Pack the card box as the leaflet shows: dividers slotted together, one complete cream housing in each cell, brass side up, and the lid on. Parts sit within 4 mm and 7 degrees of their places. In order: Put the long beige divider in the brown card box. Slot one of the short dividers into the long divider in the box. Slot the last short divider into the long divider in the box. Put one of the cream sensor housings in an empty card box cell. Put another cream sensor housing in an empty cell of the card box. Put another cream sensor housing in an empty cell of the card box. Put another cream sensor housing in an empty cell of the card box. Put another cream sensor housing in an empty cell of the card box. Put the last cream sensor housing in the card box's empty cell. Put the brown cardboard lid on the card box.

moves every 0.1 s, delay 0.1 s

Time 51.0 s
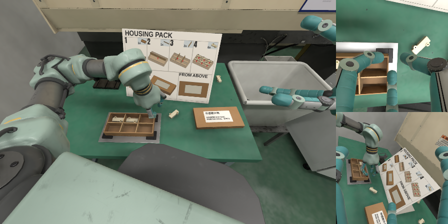C553 R555539302414507551551504586142t500418647i571541647m429541647e627596247 L489606334515595526581473553031t500524646i521488647m480489647e415567336 E519553

L537517505503482482500e517515503
L520516502502490489500e508511500
L508511500
hold
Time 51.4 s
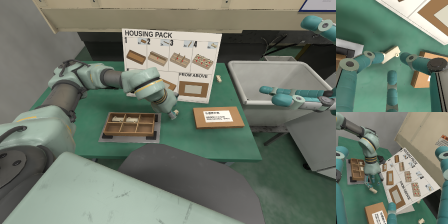C553 R555539302414507551551504586142t500418647i571541647m429541647e627596246 L504611336529589536557454568031t500524646i521488647m480489647e423572338 E519553

hold
L499499500500500500500
hold
hold
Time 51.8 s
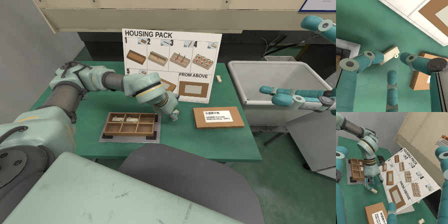C553 R555539302414507551551504586142t500418647i571541647m429541647e627596247 L505613336530588537556453569031t500524646i521488647m480489647e423572338 E519553

L499504499e498499500
L498509499e497499499
L498515499e495495500
L499517500e497495500
